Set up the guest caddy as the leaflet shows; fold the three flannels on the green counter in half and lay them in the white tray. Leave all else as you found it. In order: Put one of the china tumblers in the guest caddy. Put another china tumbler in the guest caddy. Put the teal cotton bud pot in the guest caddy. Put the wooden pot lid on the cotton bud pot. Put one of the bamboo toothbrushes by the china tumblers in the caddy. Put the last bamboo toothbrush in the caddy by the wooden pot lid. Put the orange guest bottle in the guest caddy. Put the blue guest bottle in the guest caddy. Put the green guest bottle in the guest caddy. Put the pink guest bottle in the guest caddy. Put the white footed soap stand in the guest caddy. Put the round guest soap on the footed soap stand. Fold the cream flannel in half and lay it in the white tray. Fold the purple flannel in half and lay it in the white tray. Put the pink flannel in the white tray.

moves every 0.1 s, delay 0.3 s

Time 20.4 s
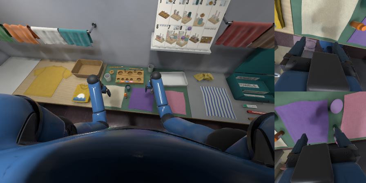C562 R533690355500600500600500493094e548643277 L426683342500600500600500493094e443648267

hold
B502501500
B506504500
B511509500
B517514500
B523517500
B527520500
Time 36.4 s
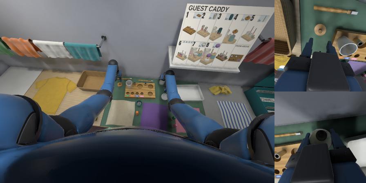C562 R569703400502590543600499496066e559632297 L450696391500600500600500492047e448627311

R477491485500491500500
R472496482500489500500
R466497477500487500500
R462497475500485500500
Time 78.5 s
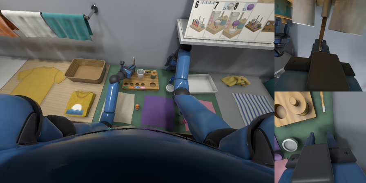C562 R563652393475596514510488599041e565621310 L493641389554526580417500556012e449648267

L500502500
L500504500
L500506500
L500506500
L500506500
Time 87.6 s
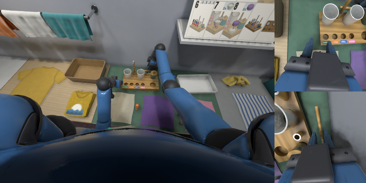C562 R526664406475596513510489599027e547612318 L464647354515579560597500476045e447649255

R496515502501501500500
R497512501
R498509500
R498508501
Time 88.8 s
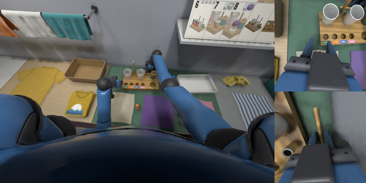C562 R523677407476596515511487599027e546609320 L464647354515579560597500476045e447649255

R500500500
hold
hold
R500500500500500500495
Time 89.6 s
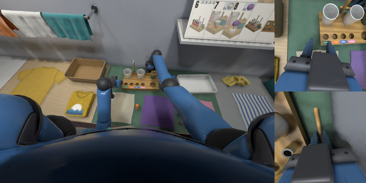C562 R523677407476596515511488599017e546609320 L464647354515579560597500476045e447649255

hold
R500500500500500500496
hold
hold
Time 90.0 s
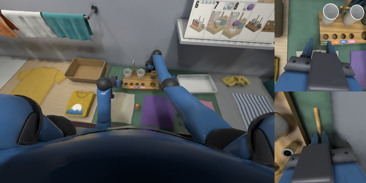C562 R523677407476596515511487599013e546609319 L464647354515579560597500476045e447649255

hold
R500496499
R500492499
R500487499
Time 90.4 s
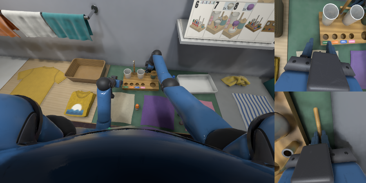C562 R523677407476596515511488599012e546609320 L464647354515579560597500476045e447649255

R500481499
R500478498
R500476498
R500476498500499499500
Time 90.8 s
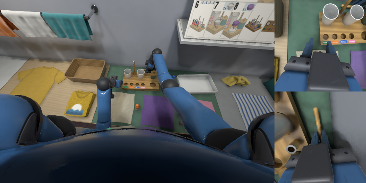C562 R523671407476596515511487599012e546611318 L464647354515579560597500476045e447649255

R501476497501498498500
R504475496502497497500
R506473495504495495500
R509470494506493492500
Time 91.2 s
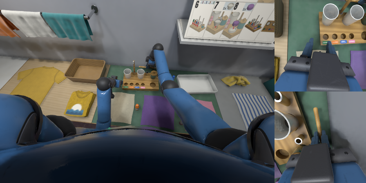C562 R523661406477596516510486599012e545612317 L464647354515579560597500476045e447649255

R510469493507491489500
R510472493508491489500
R508477494508491489500
R506484495507491489500
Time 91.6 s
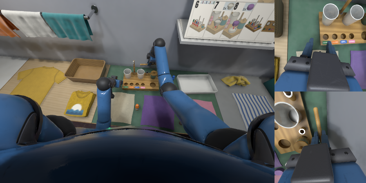C562 R526649403484596521500479598012e545615315 L464647354515579560597500476045e447649255

R503488496507492489500
R502492496507492490500
R501494496508491490500
R501496496508490489500
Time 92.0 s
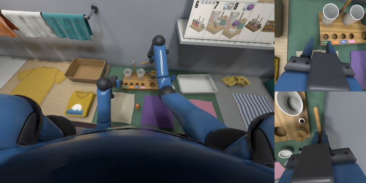C562 R529640401498594533480468592012e542620311 L464647354515579560597500476045e447649255

R501496496508491488500
R500496496508491488500
R499496496508490489500
R499496497509490489500
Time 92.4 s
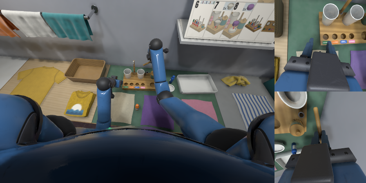C562 R530638399507590543463462585012e541623307 L464647354515579560597500476045e447649255

R500496497509491488500
R500496496508491488500
R499496496508490489500
R499496496509490489500
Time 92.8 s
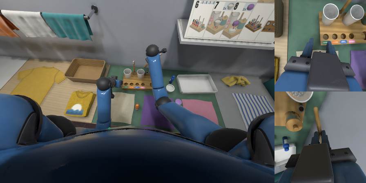C562 R530636398515582556444460573012e539629300 L464647354515579560597500476045e447649255

R499495496509491489500
R498495496508491489500
R498496496508490488500
R498496496509490488500
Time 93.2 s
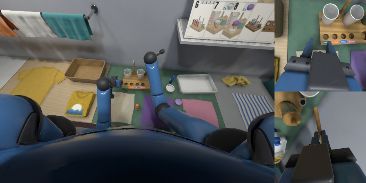C562 R529634396520569570426464557012e539636290 L464647354515579560597500476045e447649255

R498495496509491489500
R498495496508491489500
R498496496508490489500
R498496495509490489500
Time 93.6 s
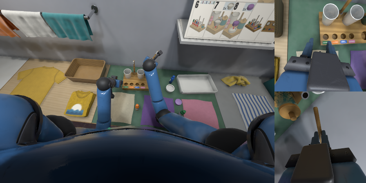C562 R528632394520556581413472540013e540640282 L464647354515579560597500476045e447649255

R498496495509490489500
R498495495508491489500
R498496495508491489500
R497498495508491490500
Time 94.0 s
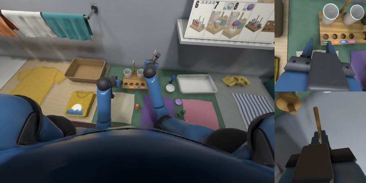C562 R527630392515541590404484523013e543644273 L464647354515579560597500476045e447649255

R497501496506493492500
R498504496504495494500
R498508497503497496500
R498511498502498498500
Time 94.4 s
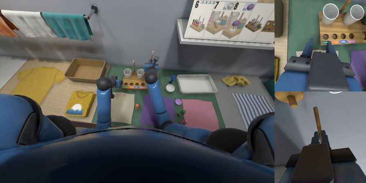C562 R526629390509530595401496511013e545646268 L464647354515579560597500476045e447649255

R498513497
R499514497
R499514498
R499512498
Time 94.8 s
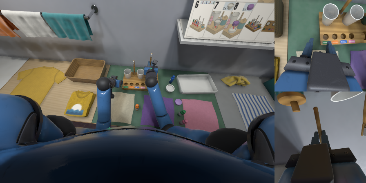C562 R525633389507526596400501507013e547647263 L464647354515579560597500476045e447649255

R499508498
R499503499
hold
R500500500
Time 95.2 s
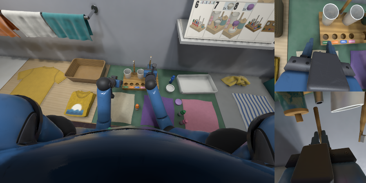C562 R525639388507526596400501507013e548648260 L464647354515579560597500476045e447649255

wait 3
R498500500
R496500500
R495500501
R495500501
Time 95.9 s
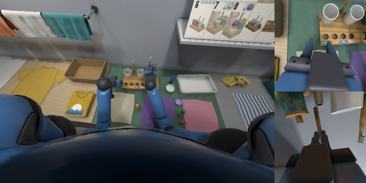C562 R525639388507526596400501507013e548648260 L464647354515579560597500476045e447649255

R495501501
R497501500
R498501500
R499502500
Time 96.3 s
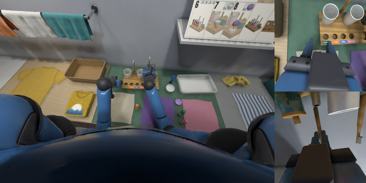C562 R523639388507526596400501507013e547648261 L464647354515579560597500476045e447649255

R500503500
R501503500
R500503500
R500502499
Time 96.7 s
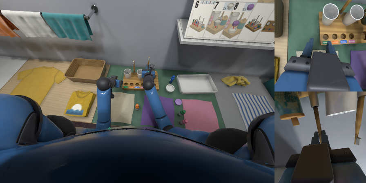C562 R522640388507526596400501507013e547648261 L464647354515579560597500476045e447649255

R500501500
R500500500
hold
hold
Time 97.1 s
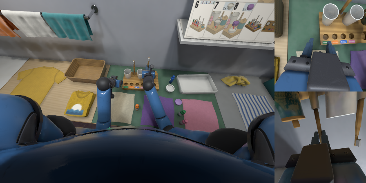C562 R522642388507526596400501507013e547648260 L464647354515579560597500476045e447649255

R500502500
R500505500
R500507500
R500507500
R500507499
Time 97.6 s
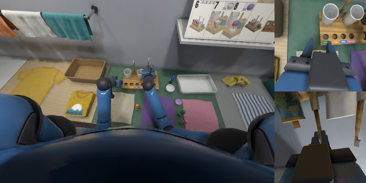C562 R522643388507526596400501507013e547648260 L464647354515579560597500476045e447649255

R500507499
R500507500
R500507500
R500507500
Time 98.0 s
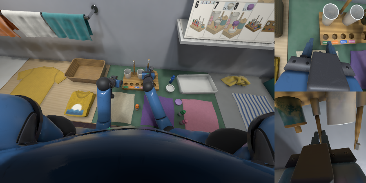C562 R522646388507526596400501507013e548648260 L464647354515579560597500476045e447649255

R500506500
hold
hold
hold
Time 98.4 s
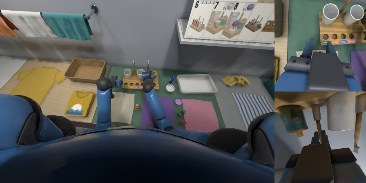C562 R522649388507526596400501507013e548648259 L464647354515579560597500476045e447649255

R500500500500500500512
hold
R500499500
hold
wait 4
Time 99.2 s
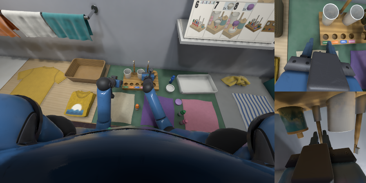C562 R522649388507526596400501507024e548648259 L464647354515579560597500476045e447649255

R500499498
R500498495
R499496490
R499494485
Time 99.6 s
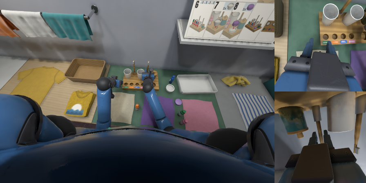C562 R522649388507526596400501507025e548648259 L464647354515579560597500476045e447649255

R499491480
R499490477
R501491479500502503503
R503493484499504507500
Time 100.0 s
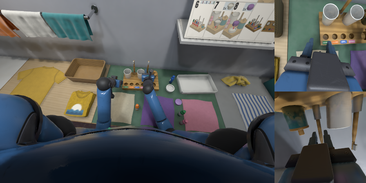C562 R521647383506526596400501507025e550649254 L464647354515579560597500476045e447649255

R505495489498505510500
R506497493498506513500
R508498495498508515500
R509499496497508516500
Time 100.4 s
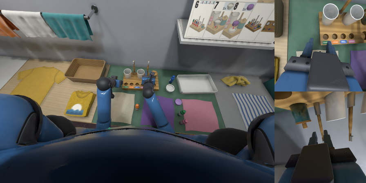C562 R522644375508527596401495509025e551649250 L464647354515579560597500476045e447649256

R509498496497508517500
R509498496497509517500
R508498496497509516503
R508498496497508516500
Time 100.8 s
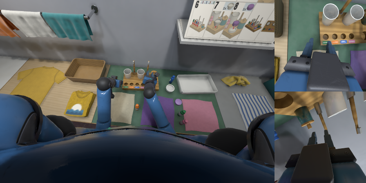C562 R525643372511533594406474520028e552649249 L464647354515579560597500476045e447649255

R508499496497508516500
R508499496498508516500
R509499496498508517500
R509498496497508517500
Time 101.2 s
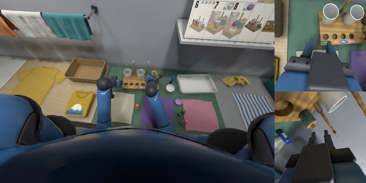C562 R529642370514541590419452534028e551649250 L464647354515579560597500476045e447649255

R508498496497508516500
R507498496497508516500
R507498496497508516500
R508498496497509516500
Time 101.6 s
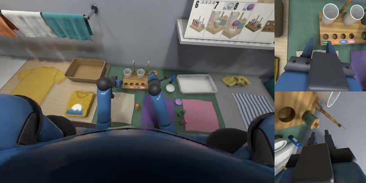C562 R533642368513549586441433546031e551649251 L464647354515579560597500476045e447649255

R508499496497509516503
R508499496498509515500
R508499497498510515500
R509499498498510515500
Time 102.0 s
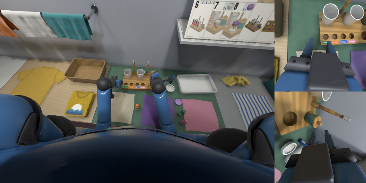C562 R537641367511555583466424556031e551649253 L464647354515579560597500476045e447649255

R509500498498511514500
R509500498498511514500
R510500498498512513500
R510500499498513513500
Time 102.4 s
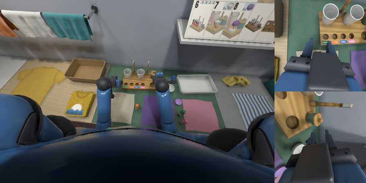C562 R540641365510560579494421561034e551649254 L464647354515579560597500476045e447649255

R510500500498513513503
R510501500498513512500
R511502499498514511504
R511501499498514511500
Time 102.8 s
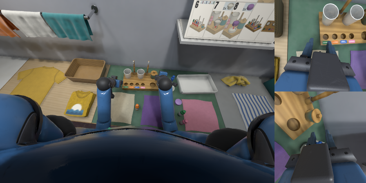C562 R545641365511565575522424562034e551649257 L464647354515579560597500476045e447649255

R511501500498514512500
R510502500497514512500
R510502500497514512500
R510501500498514512500
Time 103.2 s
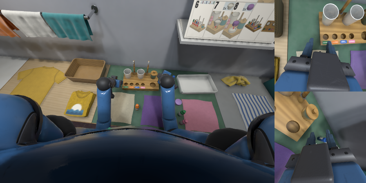C562 R549641365515569571545431557038e551648259 L464647354515579560597500476045e447649255

R511501499498514511503
R511501499498514511500
R510502500498515511500
R510502500498515512500
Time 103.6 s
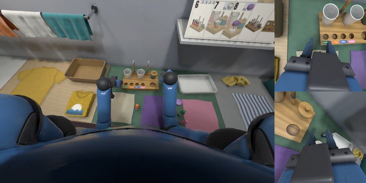C562 R554642364516575564571446545038e552647264 L464647354515579560597500476045e447649255

R509501500498514512500
R510501500498514511500
R510501500498514511500
R510501499498514512500
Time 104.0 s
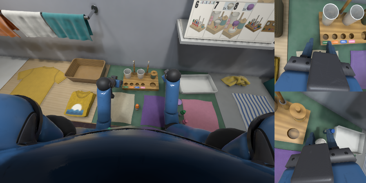C562 R559643364516580558588462529041e553646268 L464647354515579560597500476045e447649255

R509502499498514512503
R509501500498514512500
R509501500498514511500
R509501500498513510500
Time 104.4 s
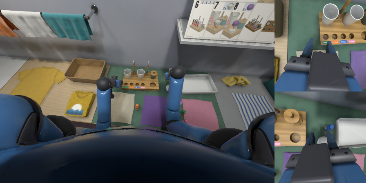C562 R563644364514584553597477512041e554645271 L464647354515579560597500476045e447649255

R507501500498510509500
R504500500499507506500
R503500499499504503500
hold
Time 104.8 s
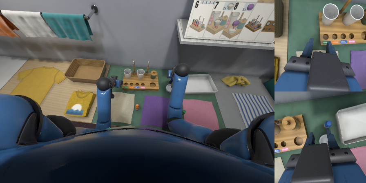C562 R567645364510587548599494491044e556644275 L464647354515579560597500476045e447649255

hold
hold
hold
hold
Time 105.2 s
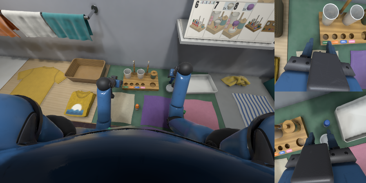C562 R568645364508588546599500484044e557644276 L464647354515579560597500476045e447649255

L500500500
R500500500e499496495 Le499494495
Re499492492 Le499489492
R500501500e499491491 L500501499e499488491
Re499490491 Le499487490
Re499488490 Le499485490
Re499486489 Le499483490
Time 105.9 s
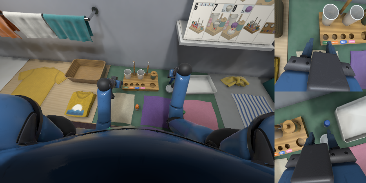C562 R568647364508588546599500484044e557644274 L464650354515579560597500476045e446649254

Re499485489 Le499482490
Re499484489 Le499480490
Re499483489 Le499479490
Re499482489 Le499479490
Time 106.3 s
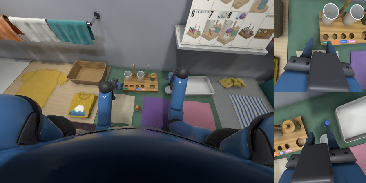C562 R568655364508588546599500484044e556645269 L464658354515579560597500476045e446648248

Re499482490 Le499479491
Re499482490 Le499479492
Re499482491 Le499479493
Re499482491 Le499479494
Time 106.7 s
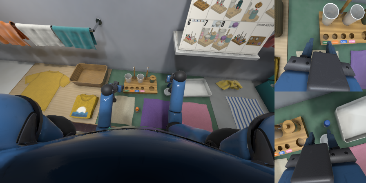C562 R568664364508588546599500484044e556646265 L464667354515579560597500476045e445648244

Re499482492 Le499479495
Re499481493 Le499479495
Re499481493 Le499479496
Re499481494 Le500479497
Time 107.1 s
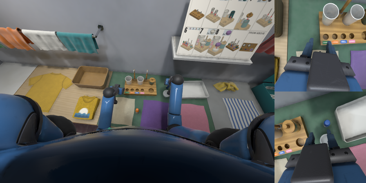C562 R568673364508588546599500484044e556647262 L464676354515579560597500476045e445648241

Re499482495 L500499500e500481497
R500499500e499485496 Le500484498
Re500488496 Le500487499
Re500490497 Le500489499
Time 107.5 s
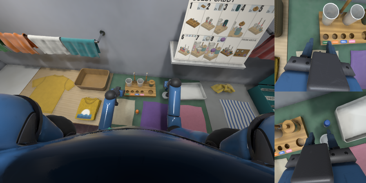C562 R568681364508588546599500484044e555648260 L464684354515579560597500476045e445649240

R500499499e500491498 Le500491499
Re500494498 L500499499
R500499500
hold
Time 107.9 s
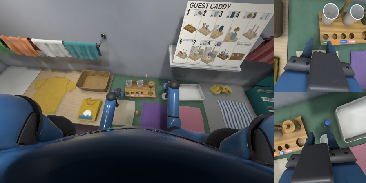C562 R568687364508588546599500484044e555648259 L464690354515579560597500476045e445649240

hold
hold
R500499501499502501500 L502499498499500500500
R502500501498505501500 L504499494497500501500
R503502502497508502500 L508499489495500501500
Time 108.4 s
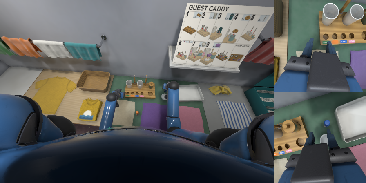C562 R568689364508588546599500484044e555648259 L464691354515579560597500476045e445649239

R504503504495510504500 L512498485493500502500
R506502504494512504500 L515498480491500503500
R506503504494513504500 L519498476489500503500
R505503504494513504500 L522498471486500503500
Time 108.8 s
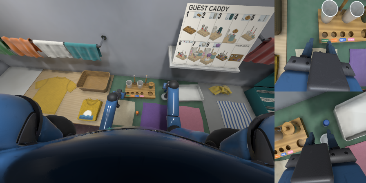C562 R569689365509590543597501477044e555648261 L466691351514581557597499476045e444648239

R505502504494513504500 L524497469485500503500
R505503504494513505500 L525497468485500503500
R506503504493512505500 L525497467485501503500
R506503504493512504500 L524498469486501503500
